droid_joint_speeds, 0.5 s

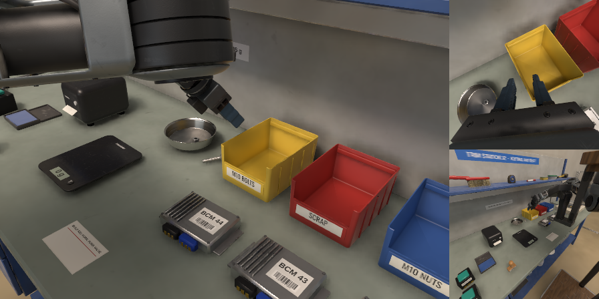R joints 50 97 -109 112 47 -66 -85, 928 -58 161, 61 -19 -77, -30 -95 0, 36. Torso joints 422. Camera 363 -560 542, 62 58 -53, 68 -73 0

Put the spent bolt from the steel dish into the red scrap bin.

[-0.30, -0.20, -0.12, 0.00, -0.20, -0.25, 0.36, 0.62, -0.005]
